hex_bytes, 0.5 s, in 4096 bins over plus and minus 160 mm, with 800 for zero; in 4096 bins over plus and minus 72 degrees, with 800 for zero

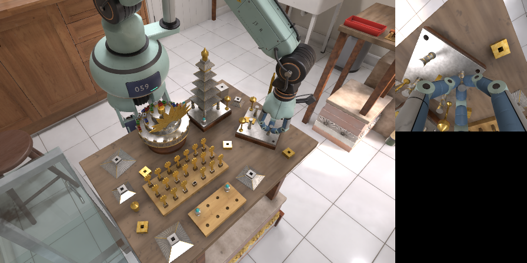R 218 589 519, -2 100 8, -39 7 -92, 6, tips 0 -10 146, 10 6 146, -9 5 147. Base. Camera 655, -2 76 65, 100 3 0

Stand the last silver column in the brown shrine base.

800800800800800800E7580076E8328A6854842758865845800800800
